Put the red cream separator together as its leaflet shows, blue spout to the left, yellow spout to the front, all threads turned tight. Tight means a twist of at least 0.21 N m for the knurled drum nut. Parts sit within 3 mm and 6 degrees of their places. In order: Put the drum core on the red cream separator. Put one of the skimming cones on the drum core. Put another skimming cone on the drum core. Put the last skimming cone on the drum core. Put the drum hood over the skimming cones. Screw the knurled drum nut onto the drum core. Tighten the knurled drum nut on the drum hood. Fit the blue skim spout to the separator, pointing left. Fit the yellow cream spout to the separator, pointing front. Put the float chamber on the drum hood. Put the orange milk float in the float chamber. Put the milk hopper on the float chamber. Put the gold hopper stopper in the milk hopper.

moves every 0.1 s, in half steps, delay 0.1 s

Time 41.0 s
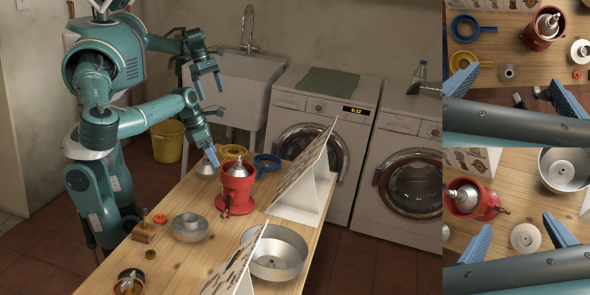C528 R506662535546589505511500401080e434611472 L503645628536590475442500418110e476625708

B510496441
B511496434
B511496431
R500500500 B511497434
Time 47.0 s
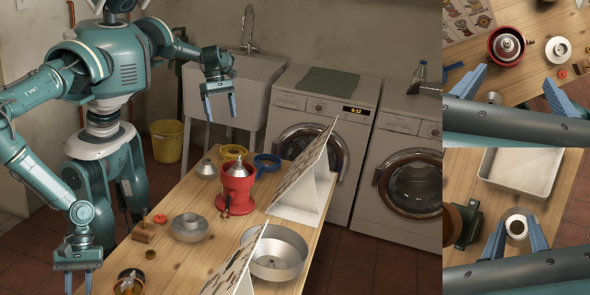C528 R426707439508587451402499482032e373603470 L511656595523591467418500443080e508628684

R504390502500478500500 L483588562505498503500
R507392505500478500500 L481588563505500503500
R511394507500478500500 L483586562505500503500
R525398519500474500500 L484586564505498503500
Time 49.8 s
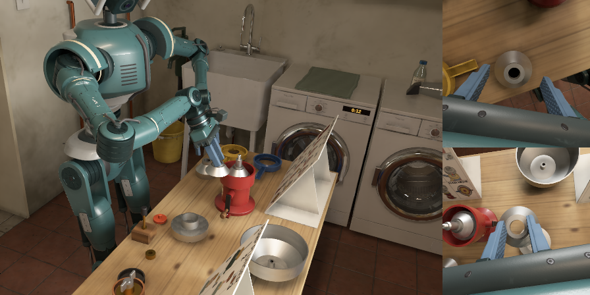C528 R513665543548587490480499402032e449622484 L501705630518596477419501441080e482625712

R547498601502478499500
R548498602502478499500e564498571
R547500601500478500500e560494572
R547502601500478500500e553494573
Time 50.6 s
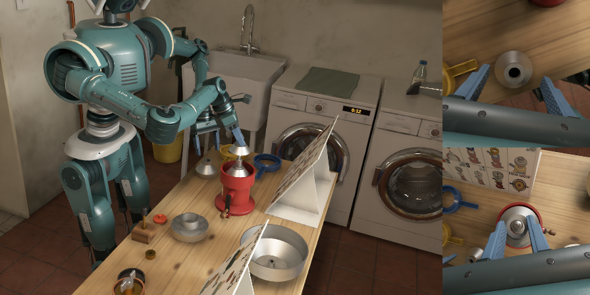C528 R530669579549587504509500400032e469623510 L501705630518596477419501441080e482625712

hold
hold
hold
R499526498 L502524499501500502472
R499550498 L502548499
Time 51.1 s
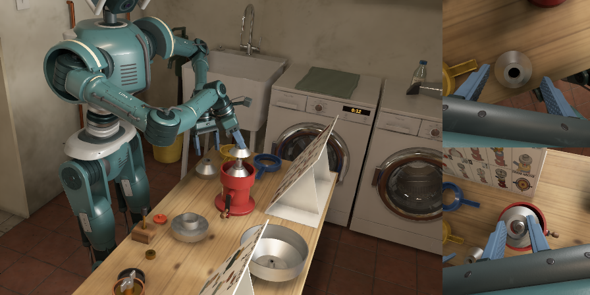C528 R530671579549587505510500401032e469625510 L501705630518596477419501441080e483627712

R500562500 L502556499e504526486
R500560500 L500546500e504520489
R498558501 L500528500e502512493
R500548500
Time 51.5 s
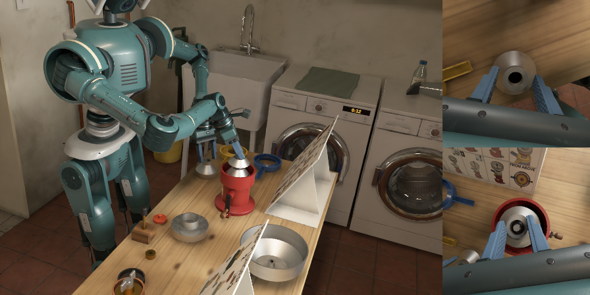C528 R530684579549587505510500401032e467631511 L502716630517596478419500441052e483631709

R500528500
hold
hold
R499502498498500501514 L500500500500500500481
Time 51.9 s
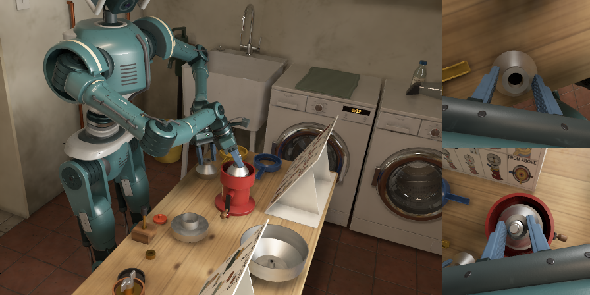C528 R530688579549587505511500401032e466633511 L501716630517596478419501441052e483631709

hold
R500502500
hold
hold
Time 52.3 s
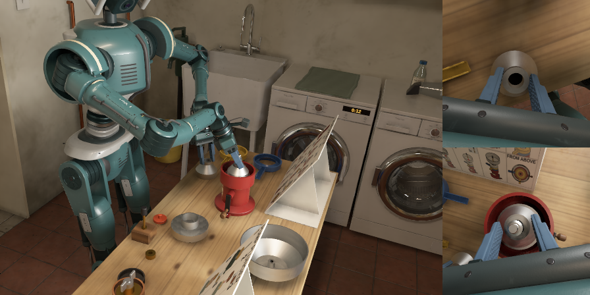C528 R530689579549587504511499401046e467633512 L501716630517596478419501441039e483631709

hold
R499474498500500500514 L502472496
R492450493500498500500 L507444489500498500500
R475442471498490504500 L514420476500496500500
R452454446495482509500 L520410464500494500500
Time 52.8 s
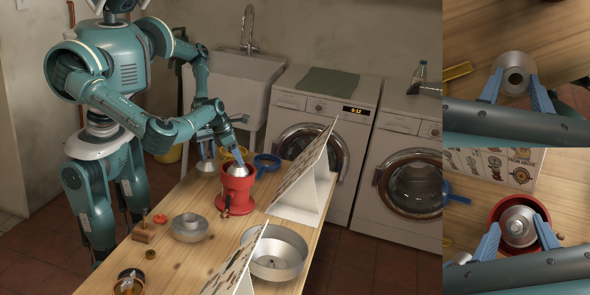C528 R529682578549587505512499401060e466629508 L502709629517596478420500440039e484628710

R438470429493476511500 L524404456500494500500
R429484421492474512500 L525402454500494500500
R427492418492472512500 L526402456500494500500
R427496418490472513500e435470421 L525404454500494500500
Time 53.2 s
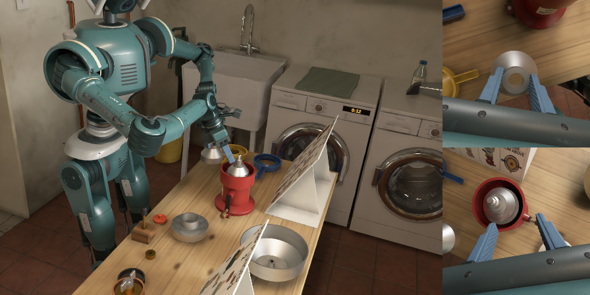C528 R515676563541591508529496404060e456624490 L507688620518596478423500437039e491628705

R426506416490472513500e430470428 L525404454500494500500
R427514418491472515500 L525406454500494500500e553494448
R427526420491470515500 L529412446500494500500e559494433
R429536421491470515500 L536422436502494499500e562496417
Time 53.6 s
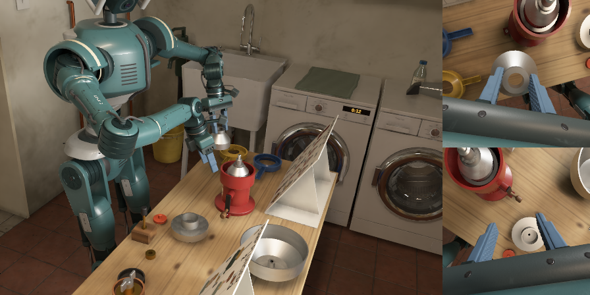C528 R500677546530595510549494413060e440618476 L513668610519596479426500433039e502628693

R433550425491470515500 L543450422502494499500
R436558429490470513500 L548474413499492498500
R439566433490472513500 L550500409499492498500
R443570435490474513500 L550518412499494498500
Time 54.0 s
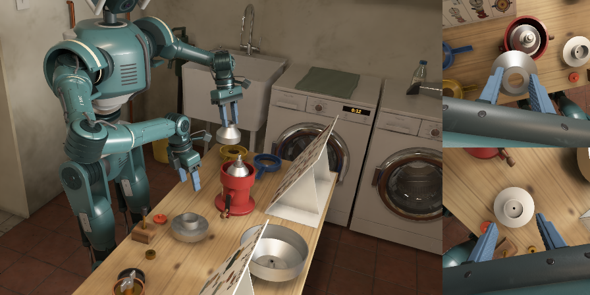C528 R485688530519598509567494426060e425618470 L522659593520596481429500429039e513629672

R445574437492474512500 L538548429499496498500
R445574437492472512500 L525570454
R443574438492472512500 L512570480
R447570440492474512500 L503554495
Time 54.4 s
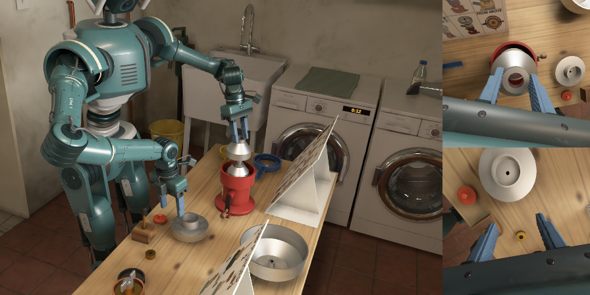C528 R473704516509599505581496442060e416620468 L529669580521596481431501427039e513634663

R451564445492476512500e479502496 L500530500
R456556451492478509500e486502498 L500512503
R469542464495484507500
R481526477498490504500
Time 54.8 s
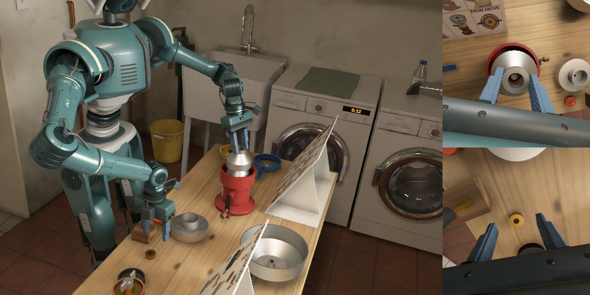C528 R463717505501600501590500457060e412621468 L529675580521596481431501427039e512636664

R491512489498496501500
hold
hold
hold
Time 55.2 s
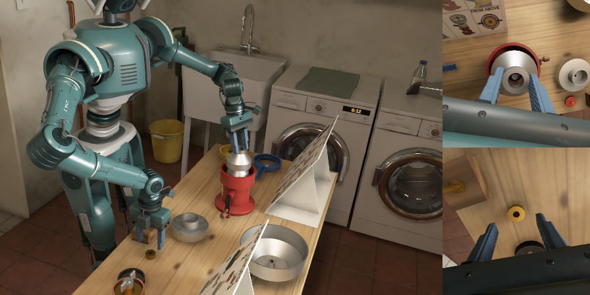C528 R461719503500600500591500459060e411621467 L529675580521596481431501428039e512636664

hold
R500524500500500500484 L500514500
R499548498 L500528500
R499554498 L500534500
R500544500 L500532500
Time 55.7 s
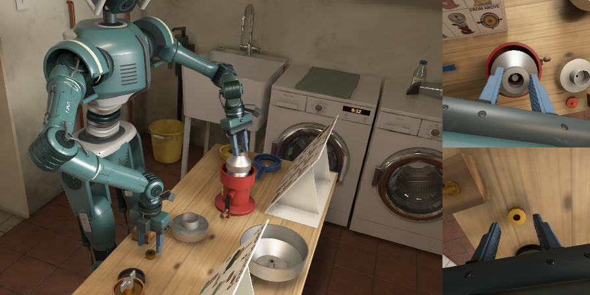C528 R461726503499600500591500459044e414625469 L530679580521596481431501427039e511637664

R500526500 L498530501
L498526501
R500502500 L500516500
hold
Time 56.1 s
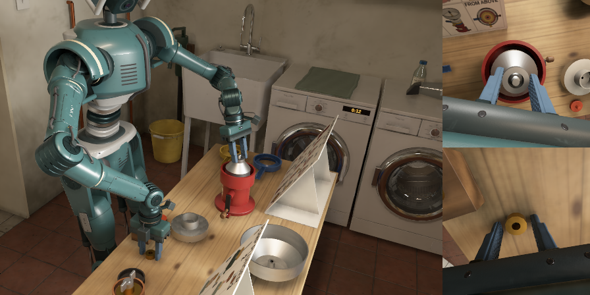C528 R461730503500600500591500459044e415627470 L529685580521596481431501428039e510639664

hold
hold
R500500500500500500476 L500502500500500500515
hold
hold
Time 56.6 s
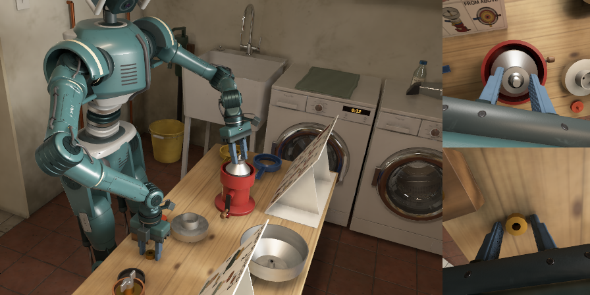C528 R461731503500600500591500459035e415627470 L529685580521596481431501428047e510640664

hold
hold
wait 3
R504476505500498500500 L498472501500500500506
R512450511500492500500 L499446506500502500500
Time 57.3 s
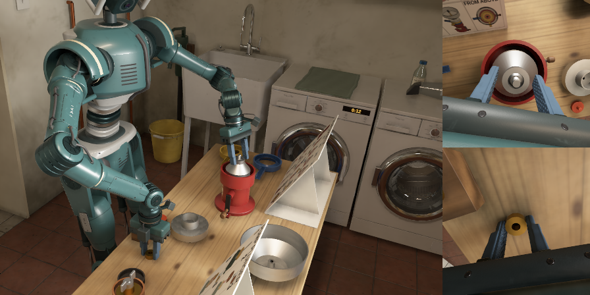C528 R461730503499600500591500459031e414626469 L529685580521596481431501428054e510639664

R523438523500480500500 L498442517500512500500
R529440533501468502500e527476499 L495456529500526500500
R535440541498462501500 L496468539500534500500
R538438541498462501500 L496478544497536500500
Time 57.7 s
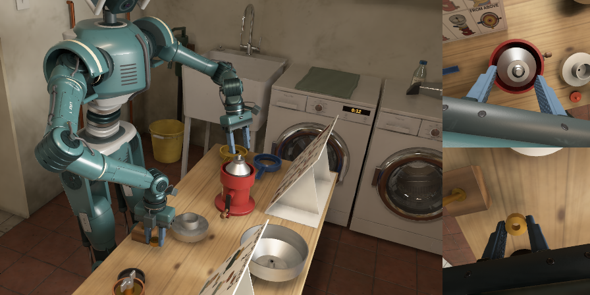C528 R466718508499600500597500476031e419621469 L529674584519596478422501437060e511633671

R536440543500462500500 L499486534488530494500
R538440541503462500500 L500492523477522487500
R538440541501464502500 L498498517472518484500
R538440544500464500500 L500500516469516484500
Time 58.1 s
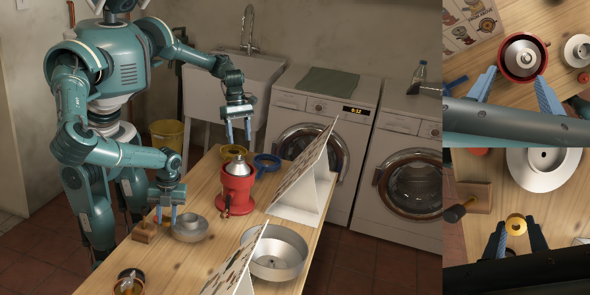C528 R474705517499600500600501503031e427618470 L528671591519591464411500454060e505632686

R538440544500462500500 L500502513469516486500
R538442541500462500500 L499502511467518488500
R538444541500462500500 L497506510467518488500
R540446544500462500500 L499510508467518491500
